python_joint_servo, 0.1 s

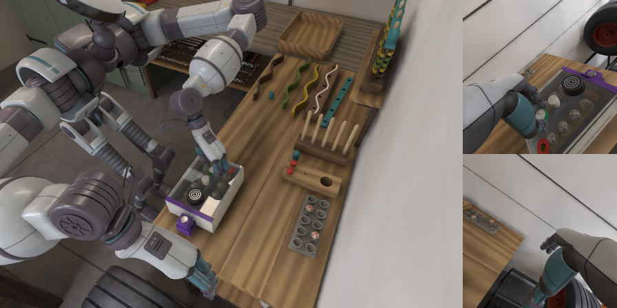R joints 134 74 -83 100 -100 75 -154, 750 -484 284, -1 0 -100, 100 0 -1, 119, tips 21 -14 152, 30 130 154, 6 130 155. L joints 137 22 -104 122 60 -75 92, 613 -124 114, -1 1 -100, -96 27 2, 24, tips 22 -35 153, 34 -80 154, 9 -79 154. Torso joints 351. Base. Camera 930 -586 880, -29 56 -78, 90 44 -2
right.servo_j([2.343, 1.299, -1.445, 1.747, -1.743, 1.302, -2.681])
right.gripper.move(0.119)
right.move_thumb(0.021, -0.014, 0.152)
right.move_index(0.030, 0.130, 0.154)
right.move_middle(0.006, 0.130, 0.155)
left.servo_j([2.393, 0.378, -1.807, 2.126, 1.046, -1.301, 1.600])
left.gripper.move(0.024)
left.move_thumb(0.022, -0.035, 0.153)
left.move_index(0.034, -0.080, 0.154)
left.move_middle(0.009, -0.079, 0.154)
torso.move(0.351)
base.move(0.000, 0.000, 0.000)

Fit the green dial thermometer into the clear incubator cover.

left.servo_j([2.386, 0.377, -1.810, 2.125, 1.039, -1.301, 1.603])
left.gripper.move(0.010)
left.move_thumb(0.024, -0.047, 0.150)
left.move_index(0.033, -0.074, 0.153)
left.move_middle(0.009, -0.074, 0.152)
